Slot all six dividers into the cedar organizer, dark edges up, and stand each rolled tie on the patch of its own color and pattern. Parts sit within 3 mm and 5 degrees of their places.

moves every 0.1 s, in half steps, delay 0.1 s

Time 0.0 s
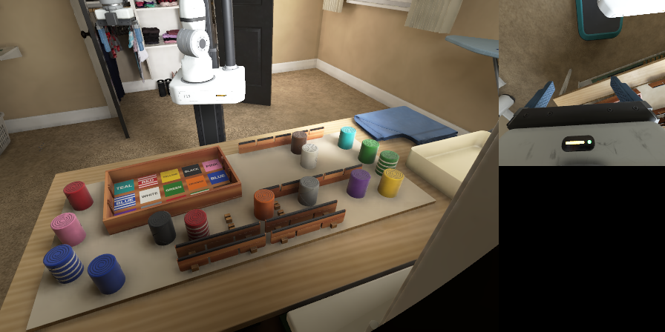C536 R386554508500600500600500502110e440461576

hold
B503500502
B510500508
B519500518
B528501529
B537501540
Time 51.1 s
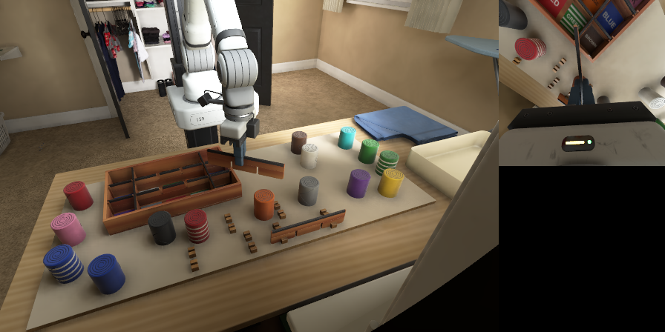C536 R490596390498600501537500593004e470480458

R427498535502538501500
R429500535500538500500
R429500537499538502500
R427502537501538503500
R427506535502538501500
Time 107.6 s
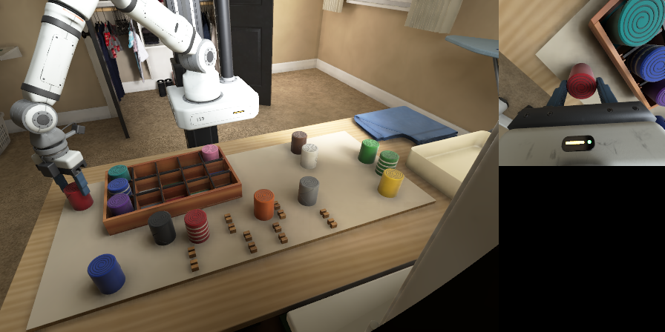C536 R375621392500600501598500478054e410497449

hold
hold
R500500500500500500492
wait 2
R500480500
R502458501
R508426501
R519410500
R539404498
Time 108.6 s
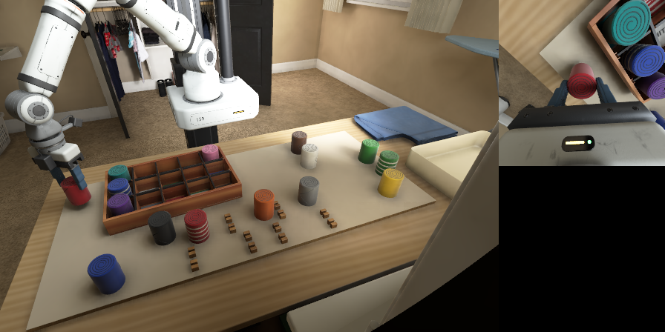C536 R376613392500600501598500478053e413493452

R559414499
R580432499
R594450497
R604468499
R606478497
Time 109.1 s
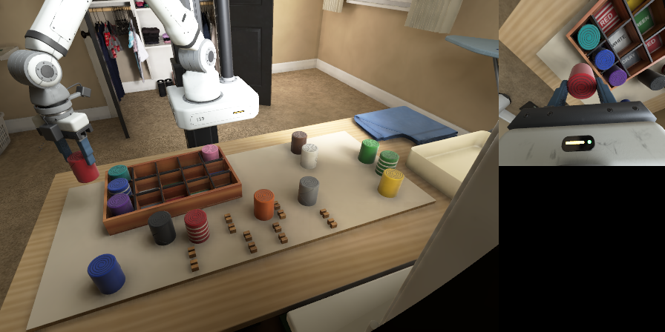C536 R392593392500600501597500478053e425481460

R608488498
R609496496
R609504496
R608508498
R606516497
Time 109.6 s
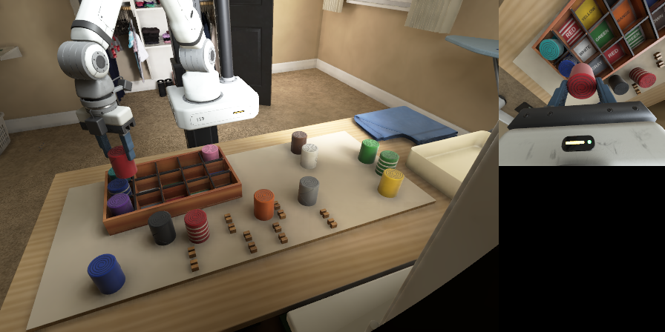C536 R419591390500600501598500478053e438476462

R604526499
R589548498
R572570499
R542588499
R515594499
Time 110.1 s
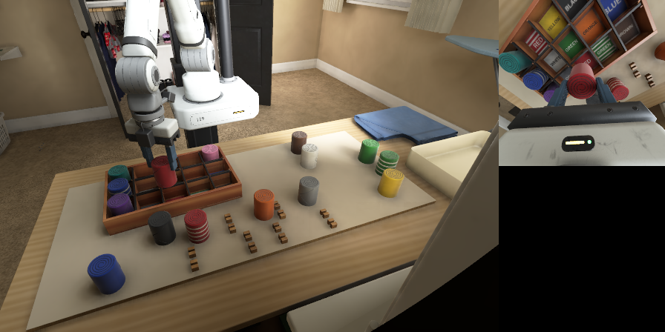C536 R444600390500600501598500478053e448479457

R500582500
R497562501
R499534502
R499516502
R500504500
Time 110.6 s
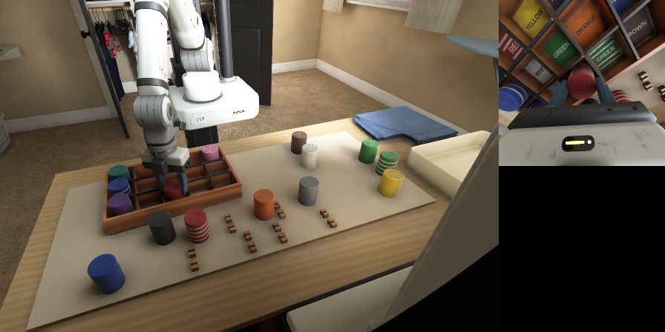C536 R446619389500600501598500478053e448487447

R500502500
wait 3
R500502500500500500515
R500500500
hold
R500496500
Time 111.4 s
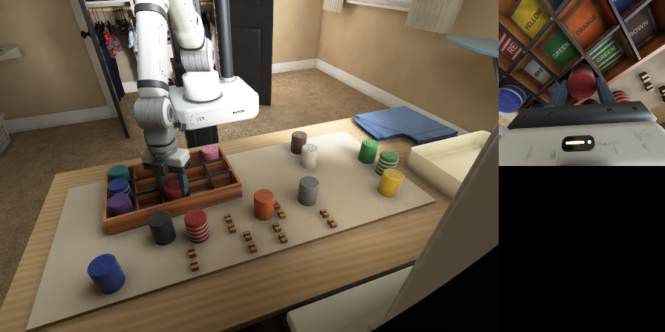C536 R446619389500600501597500478056e448487447

R500478500
R504454499
R522432497
R546422494
R575434489
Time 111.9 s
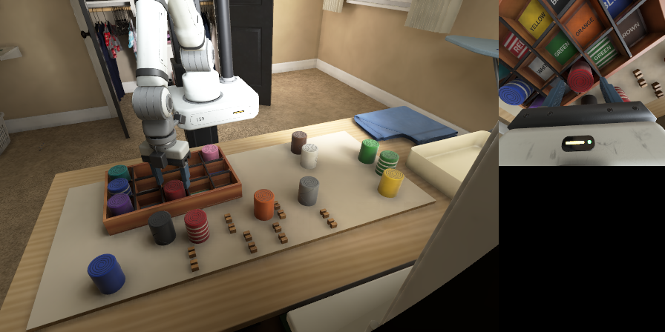C536 R447611389500600501597500478068e449484451

R597456486
R609476484
R611488484
R613496485
R613502485
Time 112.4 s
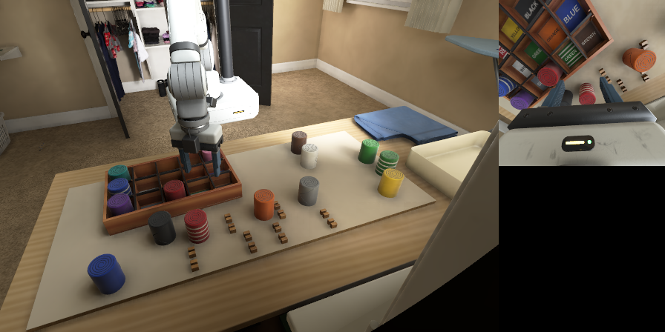C536 R471601385500600501597500478068e460481455

R613508483
R611516484
R602530485
R589544487
R558552492
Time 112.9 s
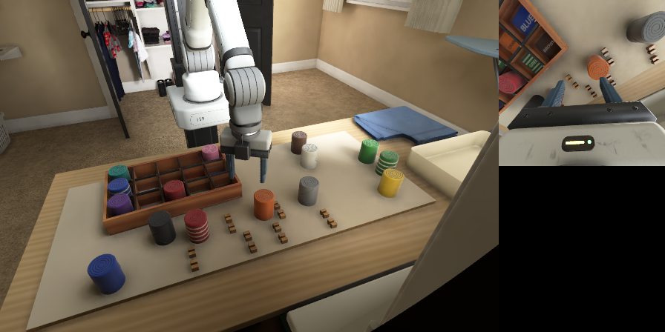C536 R499604381500600501597500478068e474488450

R529548495
R509528499
R502510501
hold
hold
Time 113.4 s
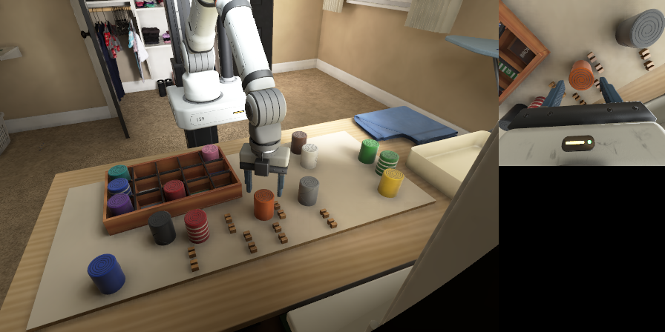C536 R507613380500600501598500478068e480495446

hold
hold
R500512500
R500526500
R500534500
R500530500
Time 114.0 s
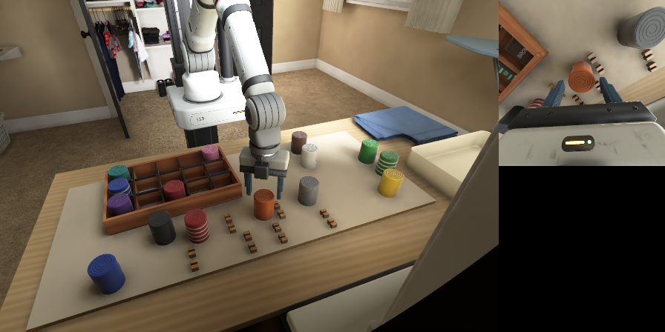C536 R507616380500600501598500478068e480496445

R500520500
R500512500498500499479
R500506500
R499504502500500500500
hold
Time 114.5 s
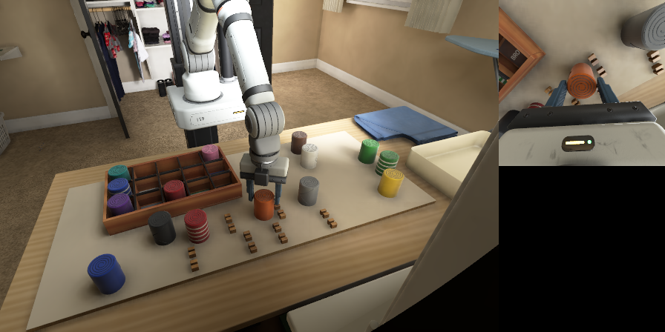C536 R507620380500600500598500478054e481498443

hold
hold
R500502500500500500491
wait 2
R500482500
R497458501
R492428506
R482410511
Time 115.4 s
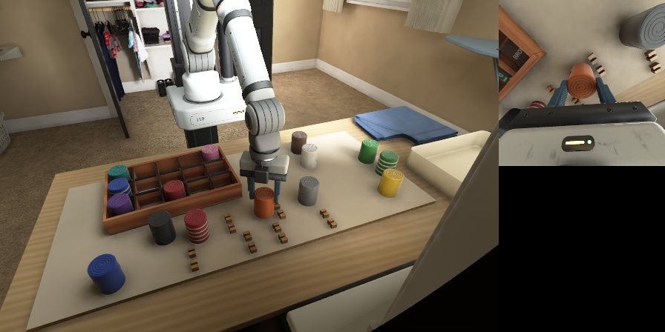C536 R507617380500600500598500478053e480496444

R463408522
R444418534
R428440546
R417458552
R410476554
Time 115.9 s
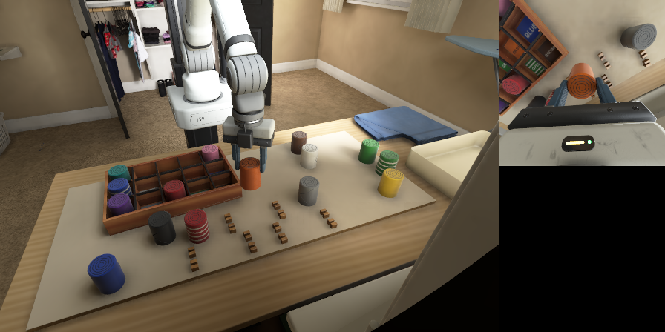C536 R496597387501600500597499478053e472482457

R408486556
R410496556
R410500556
R410508556
R410516554
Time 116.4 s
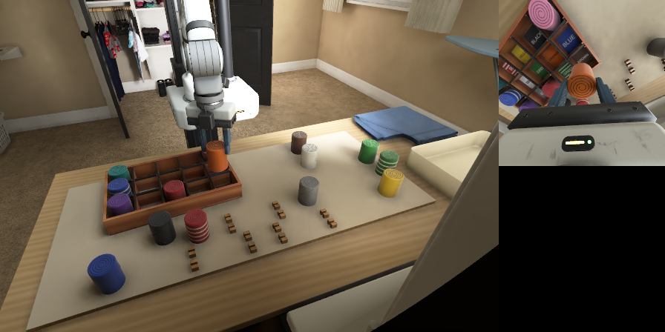C536 R474594401501600500598499478053e460472469

R420538549
R434560541
R460582525
R484590509
R499580502
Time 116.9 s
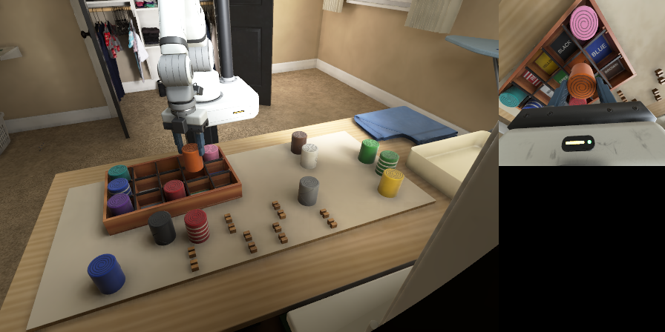C536 R456605412501600500597499478053e453472468

R502560501
R502534501
R500518500
R500506500
hold
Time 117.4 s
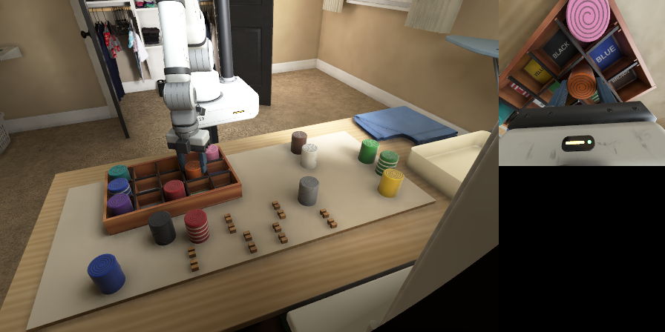C536 R455619412500600500598500478053e454479457

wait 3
R500502500500500500515
R500500500
hold
R500496500
R500476500
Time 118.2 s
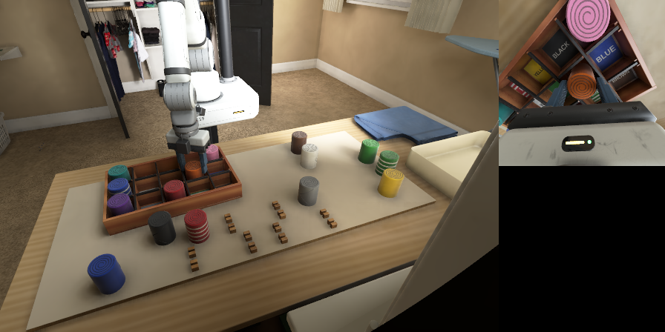C536 R455619412501600500597500478061e454479457

R504452501
R528432503
R558426504
R587442506
R604464509
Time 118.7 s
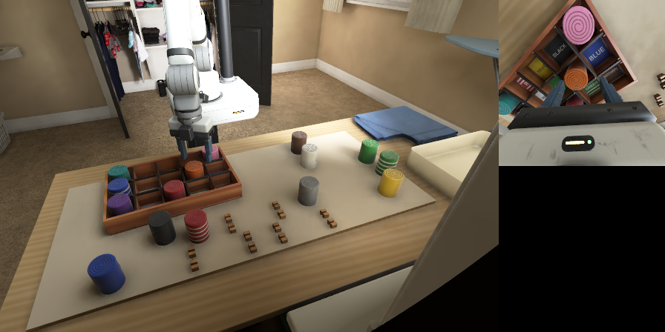C536 R461607413500600500597500478068e456473467

R614484511
R619494510
R619498510
R617500509
R617500509
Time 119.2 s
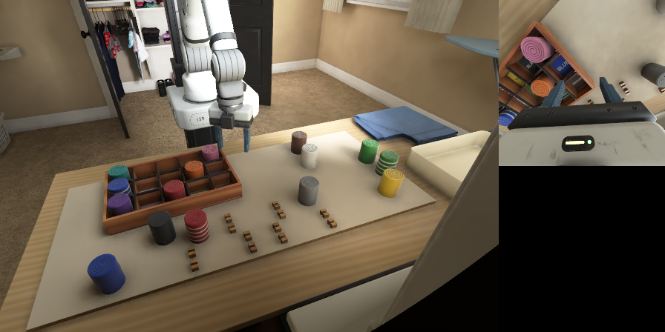C536 R489602415500600500597500478068e468472471

R619502510
R619502510
R619500510
R617500509
R617500509
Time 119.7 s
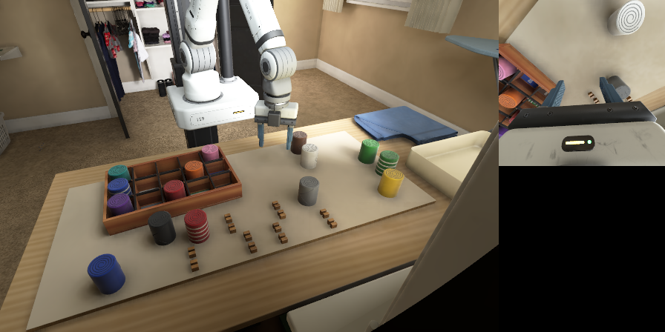C536 R520602417500600500597500478068e482477471

R617502509
R619500510
R619500510
R618500512
R616500511
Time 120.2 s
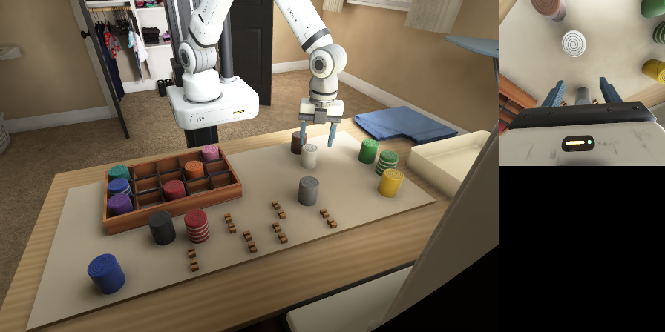C536 R550602419500600500597500478068e498485470

R617500509
R617500509
R619502510
R619504510
R617510509
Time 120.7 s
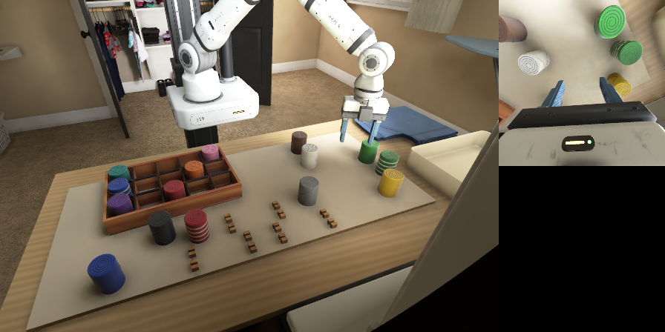C536 R580602422500600500597500478068e514498470

R609524509
R596538509
R568548506
R537548502
R513530500
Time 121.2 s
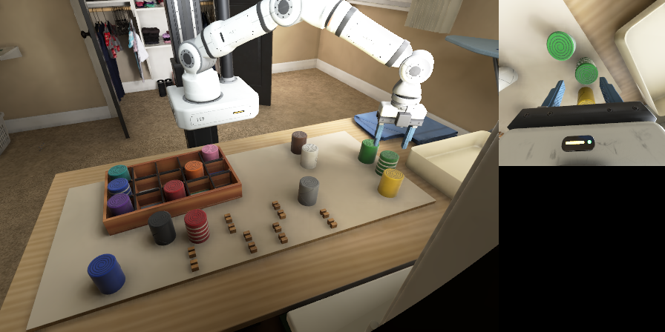C536 R605609424500600500598500478068e530520469

R503510499
hold
hold
hold
hold
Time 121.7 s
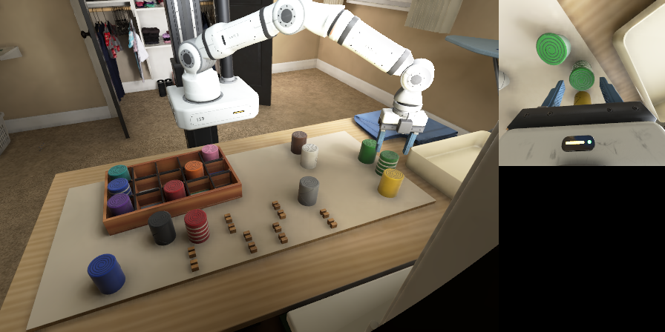C536 R607613424500600500598500478068e531523468

R500512500
R500526500
R500534500
R500530500
R498520499
R498512499500500500479
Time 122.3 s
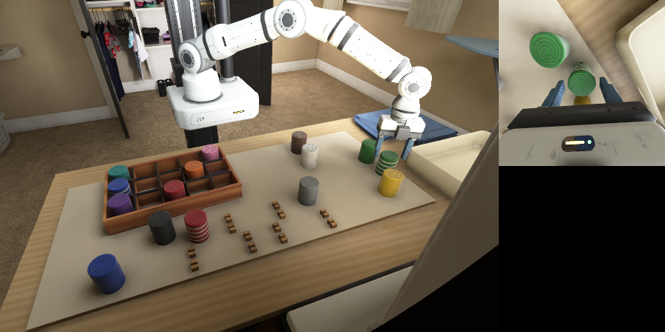C536 R607619423500600500598500478068e532526468

R500504500
R500502500
hold
R500500500
hold
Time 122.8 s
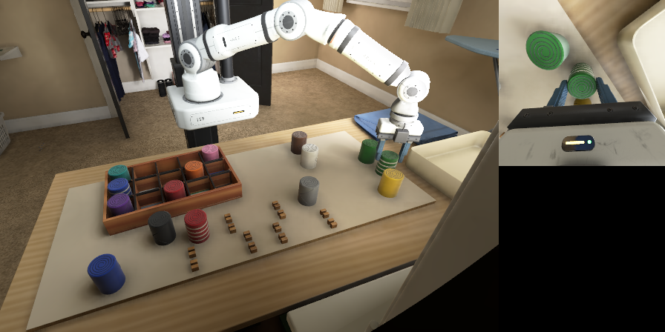C536 R607620423500600500598500478053e532527468

hold
R500500500500500500492
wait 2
R500478500
R498454499
R484424497
R466410495
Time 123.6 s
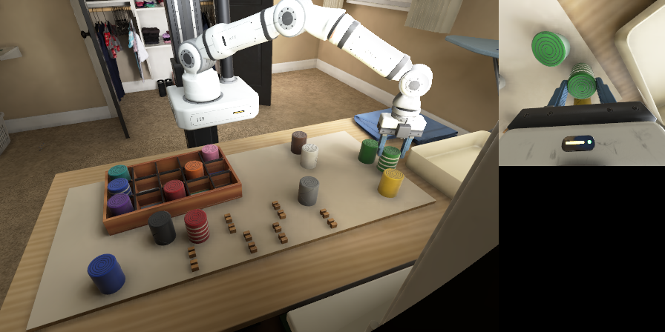C536 R606615423500600500598500478053e532525468

R442410489
R421426484
R405446481
R398458478
R393470479
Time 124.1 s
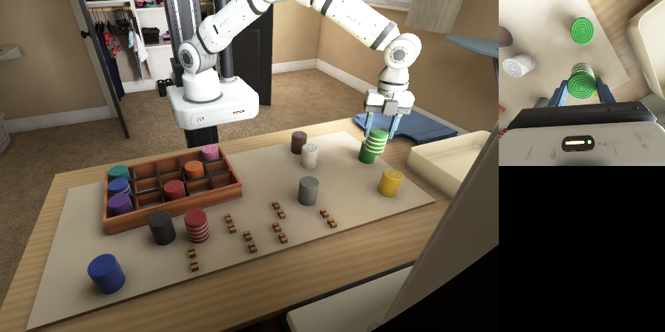C536 R589596420501600500598499478053e519504469

R391478478
R389486480
R389490478
R389494478
R389496478
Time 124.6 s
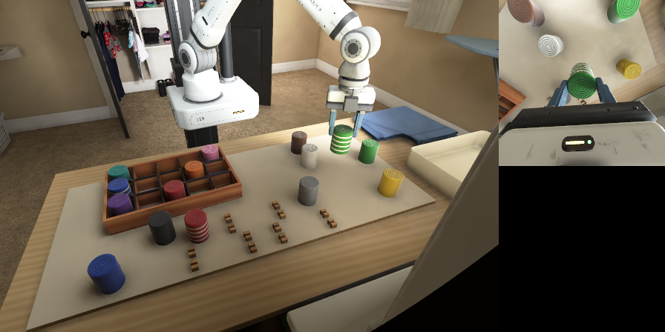C536 R561592415501600500598499478053e502488470

R389498480
R389500478
R389500478
R389500478
R389498478
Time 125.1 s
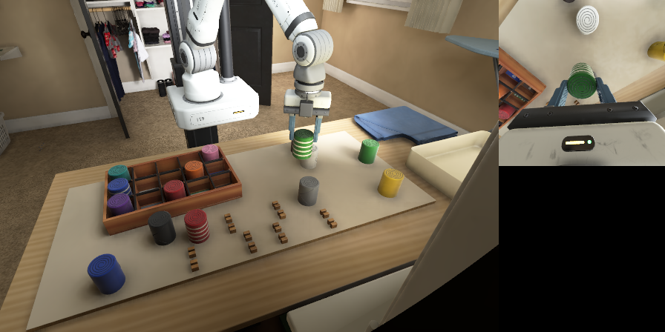C536 R532592409501600500597499478053e488480469

R389498478
R391498478
R389500478
R389500478
R389500478
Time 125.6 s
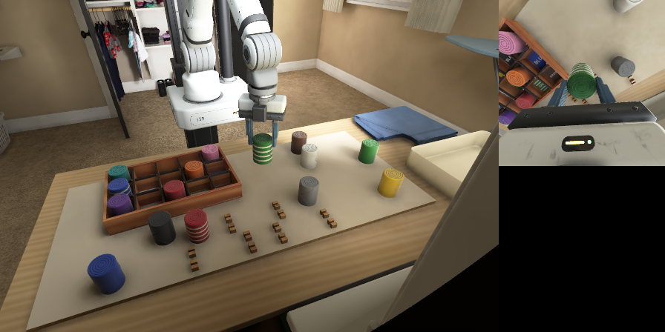C536 R504592404501600500598499478053e474475469

R391500478
R391502478
R391510478
R393520479
R403540480
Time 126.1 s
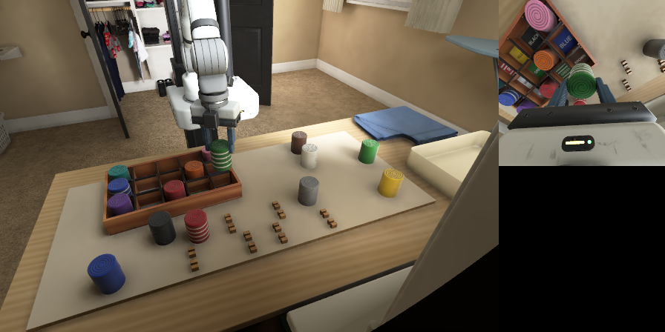C536 R476593399501600500597499478053e462473468

R419562484
R451584490
R480596497
R497586501
R500564500
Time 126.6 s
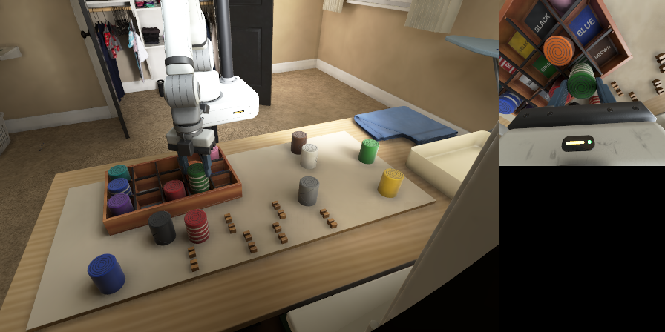C536 R462612396500600501597500478053e456480456

R500536500
R502518501
hold
hold
R500502500
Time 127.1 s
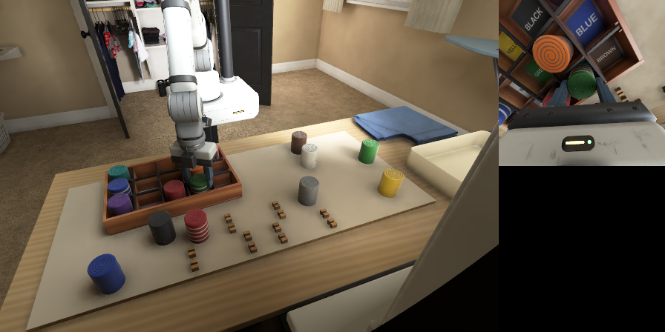C536 R462619396500600500598500478053e457485450

hold
hold
R500500500500500500515
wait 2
R500496500
R500476500
R504452501
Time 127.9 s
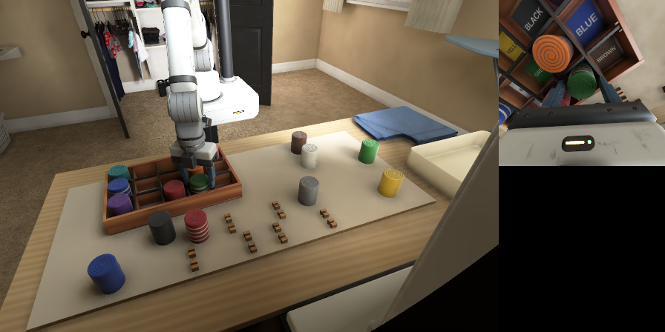C536 R462619396500600500598500478068e457485450

R523428499
R551418498
R581430497
R602452498
R613474496
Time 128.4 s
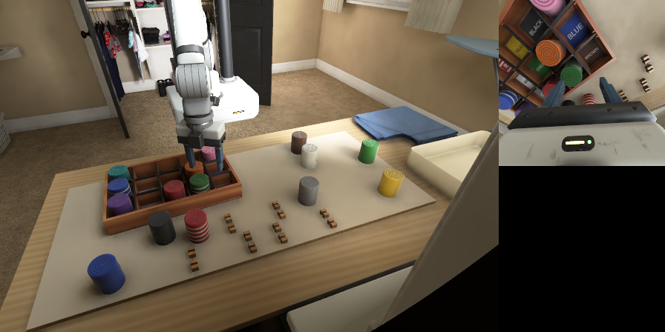C536 R471603396500600500598500478068e460478460

R618484495
R620494496
R620498496501500498500
R620502496
R618502495
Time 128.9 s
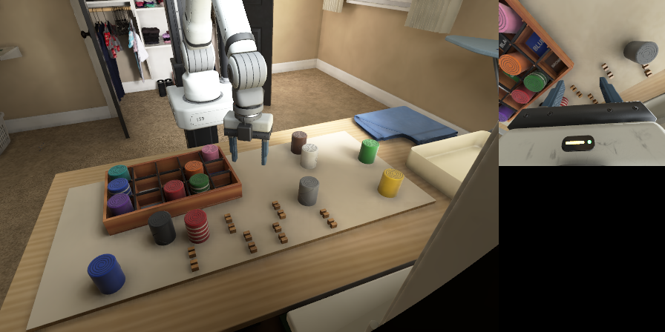C536 R501599394500600500598500478068e474480460

R617510497
R615518496
R606536497
R594550497
R561558499
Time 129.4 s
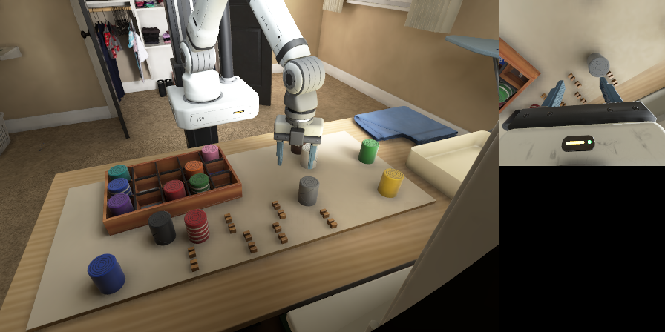C536 R530603393500600501597500478068e489489456

R530552499
R509532499
hold
hold
R497498501
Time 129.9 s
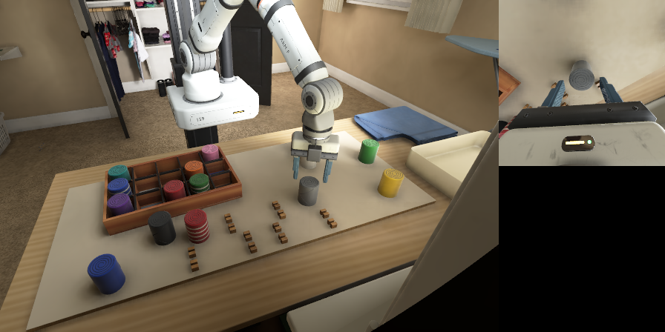C536 R539613393500600501597500478068e496497452

hold
hold
hold
R500512500
R500526500
R500534500
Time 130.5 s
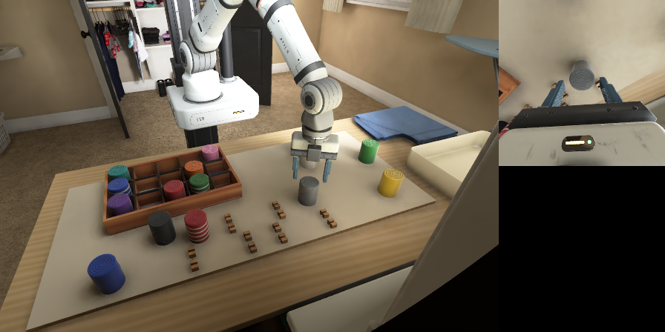C536 R539613393501600500597500478068e496497452

R497532501
R497522501
R500512500500500500479
hold
R500502500
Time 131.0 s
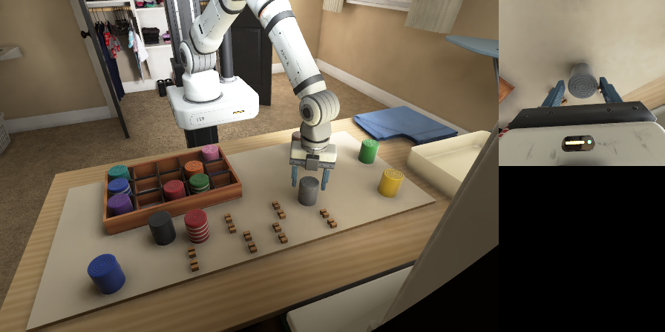C536 R539620393500600501597500478067e498501450

hold
hold
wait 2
R500480500500500500490
R497456501
R486424497
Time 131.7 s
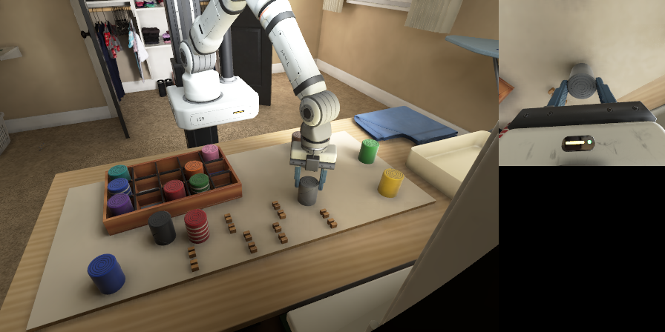C536 R539620393500600501597500478053e498500450

R470408496
R447410495
R426422494
R408440491
R400454490
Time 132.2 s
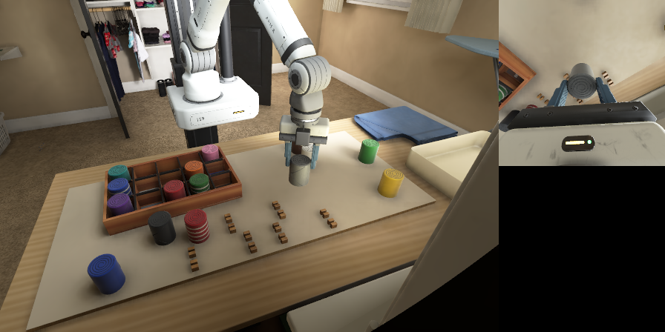C536 R529599392501600500597499478053e488488457

R394468490
R392474489
R390482489
R388488488
R388494488
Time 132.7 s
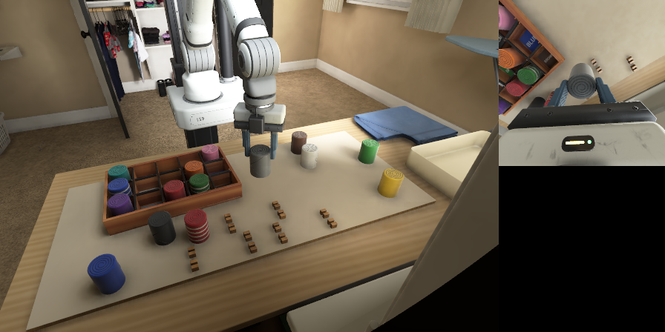C536 R502591389501600501598499478053e473480461

R388496488
R390498489
R389498491
R387500490
R388500488
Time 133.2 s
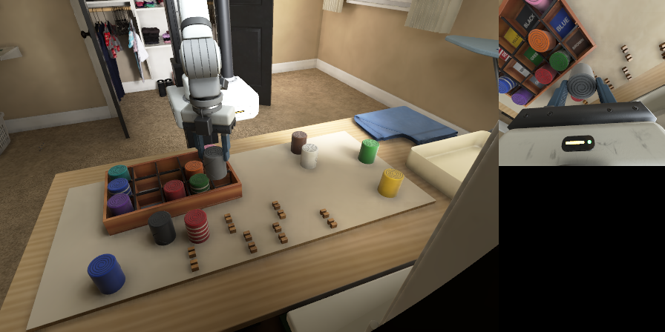C536 R474590387501600501598499478053e460477461

R390502489
R390506489
R390514489
R394526490
R406546490
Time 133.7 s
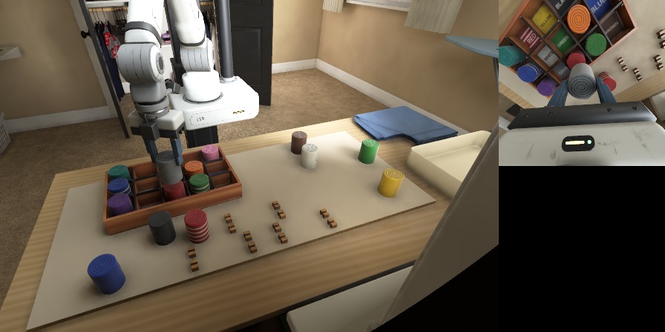C536 R445591384501600501598499478053e448478459

R423566491
R453588495
R482596498
R499584502
R502562501
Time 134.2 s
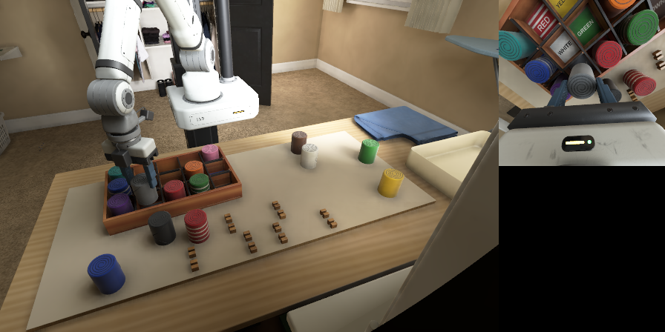C536 R429610383501600501598499478053e440486449

R500536500
R500518500
R500506500
hold
hold
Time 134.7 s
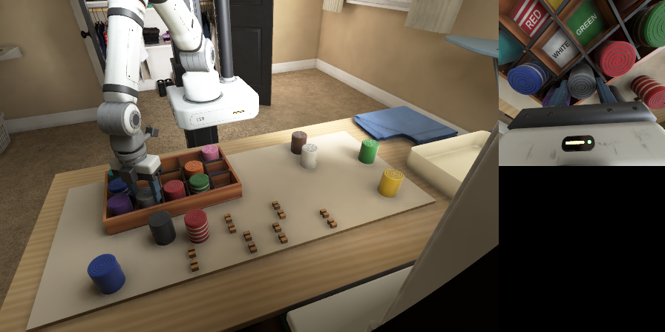C536 R429619383501600500597500478053e439491444

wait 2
R499500502500500500515
R499498502
hold
R500494500
R500478500
R499454496
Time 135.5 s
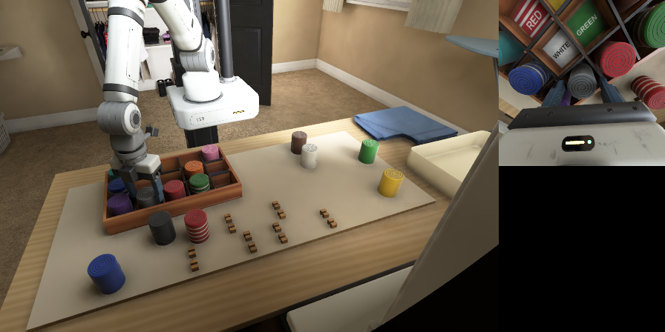C536 R429619383501600501598500478068e439491444

R497430476
R494420449
R491434419
R487458399
R487482386
